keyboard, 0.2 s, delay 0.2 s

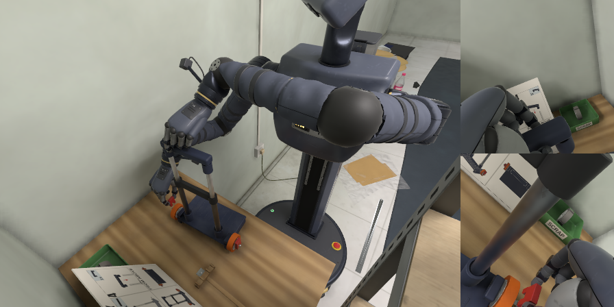R -258 710 539, 0 100 1, -52 1 -85, 9, tips 15 29 124, 15 63 125, 7 44 63, -10 42 56, -22 42 51. L -170 413 488, -37 93 2, 54 19 82, 9, tips 17 -32 122, 15 -66 125, 6 -45 63, -10 -43 56, -22 -42 51. Base. Camera 1545, -4 68 73, 100 6 0

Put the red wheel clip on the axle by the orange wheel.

R> f15 k1 q1 x9 L> x9
